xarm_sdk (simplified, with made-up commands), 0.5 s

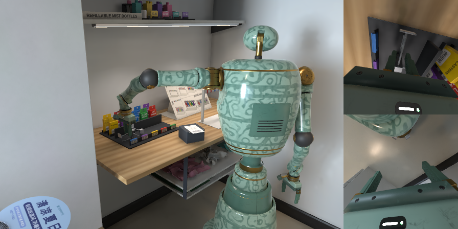R 87 -311 468, 0 0 -100, 98 18 0, 110. L 205 679 872, 4 -5 -100, 76 65 0, 24. Base. Camera -1273 557 1500, 94 -8 -33, -9 -100 1
right.set_servo_cartesian([87.2, -311.0, 467.5, -180.0, -0.1, 100.4])
right.set_gripper_position(850)
left.set_servo_cartesian([205.2, 678.8, 872.2, 179.9, 3.8, 130.3])
left.set_gripper_position(186)
base.move(0.0, 0.0, 0.0)

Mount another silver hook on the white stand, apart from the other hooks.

right.set_servo_cartesian([87.3, -311.1, 467.4, -180.0, -0.2, 100.4])
left.set_servo_cartesian([205.5, 679.2, 873.0, 180.0, 3.7, 130.3])
left.set_gripper_position(0)
base.move(-0.1, 0.1, 0.0)
